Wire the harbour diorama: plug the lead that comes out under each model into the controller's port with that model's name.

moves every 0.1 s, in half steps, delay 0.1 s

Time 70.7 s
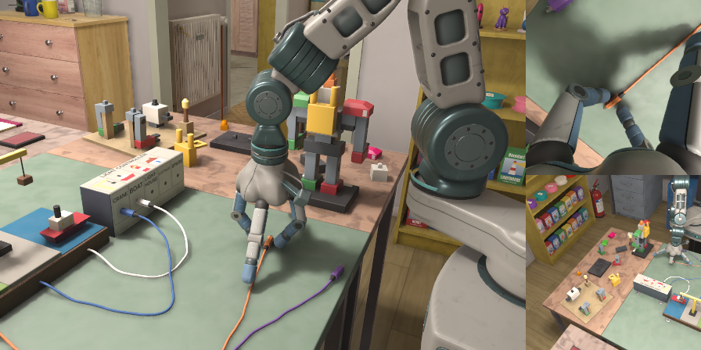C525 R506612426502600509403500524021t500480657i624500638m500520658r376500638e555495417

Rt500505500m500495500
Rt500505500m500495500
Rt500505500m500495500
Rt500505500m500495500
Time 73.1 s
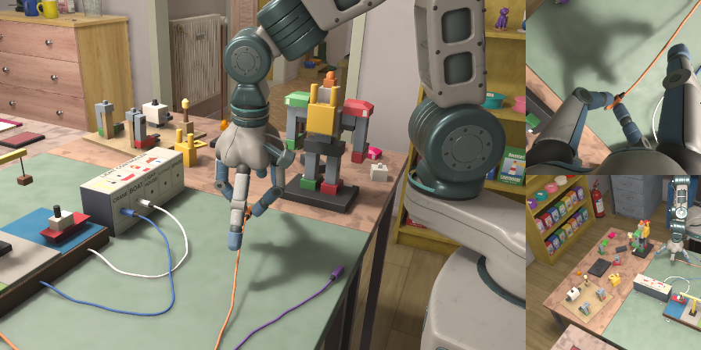C525 R496594426501600509401499516006t500488657i608500651m500513657r388500648e558494415

R408462498502476499500
R403480497502472499500
R400494497500470500500
R398500498501468502500
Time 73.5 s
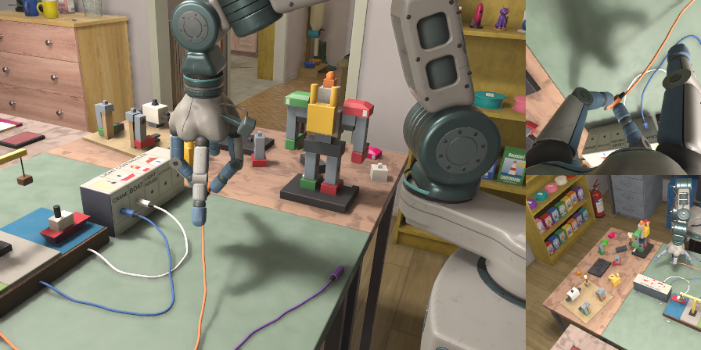C525 R477585425500600509400501498006t500488657i608500651m500513657r387500648e545497413

R398502498501468502500
R398500498501470502500
R403502502500474503500
R413506508500478503500
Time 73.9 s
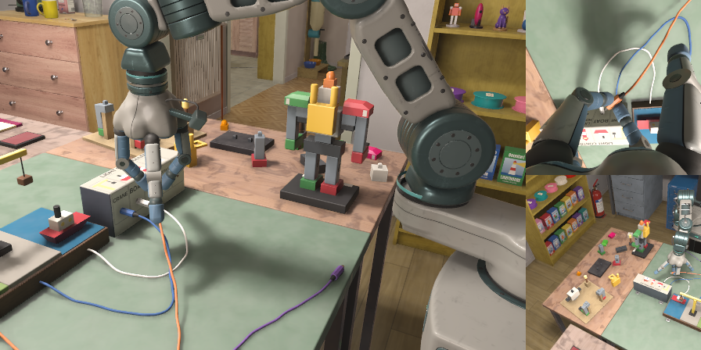C525 R456585425499600508403501475006t500488657i608500651m500513657r387500648e526506411

R427510514501488502500
R442512519501496502500
R462514515
R479512512
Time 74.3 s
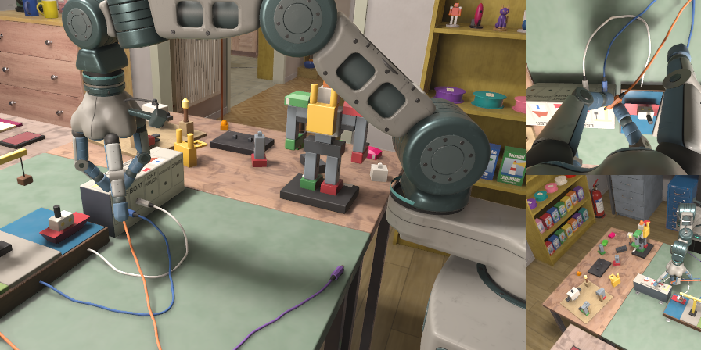C525 R440587427498600508406501465006t500488657i608500651m500513657r387500648e512518409

R492508506
hold
hold
hold
